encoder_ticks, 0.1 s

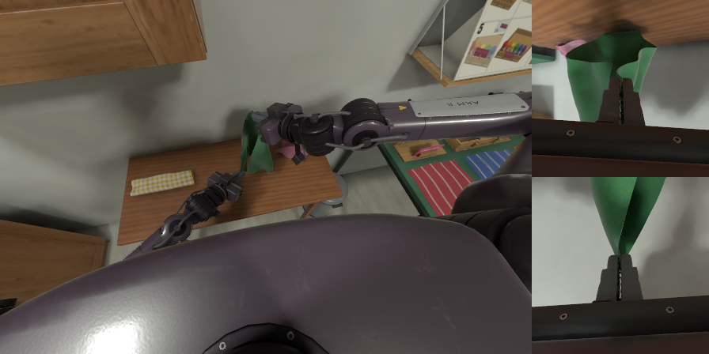R joints 99 65 -114 139 -11 -41 99, 486 -65 1092, 78 47 -42, -52 86 0, 2. L joints -2 42 -48 117 2 -23 26, 437 17 873, 67 -58 -46, 67 74 3, 2. Torso joints 767. Base. Head -12 63. Camera 116 -13 1458, 44 -9 -89, -20 -98 0
3173,2790,746,3631,1926,1580,3172,2,2022,2527,1505,3378,2065,1788,2347,2,767,0,0,2048,1917,2765

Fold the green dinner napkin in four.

3176,2789,753,3621,1917,1585,3178,4,2034,2538,1510,3389,2064,1762,2328,3,767,0,0,2048,1917,2765
